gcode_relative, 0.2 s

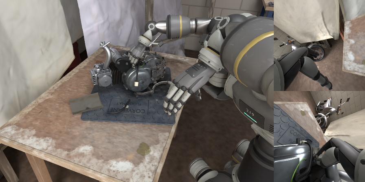R 369 -609 195, 24 -27 -93, 75 66 0, 2, tips 13 28 105, 13 49 106, 5 37 57, -8 35 50, -18 34 46. L 470 -51 392, 0 0 -100, -100 0 0, 81, tips 13 10 103, 18 -89 104, 3 -90 105, -11 -90 102, -24 -88 86. Camera 749 296 739, -32 -74 -59, -92 40 0

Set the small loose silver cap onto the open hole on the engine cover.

T1 G91 G1 X-0.2 Y-0.2 Z-1.7 A0.1 B0.2 C-9.9 S0.0
T1 M100 (thumb) 0.5 1.0 -0.3
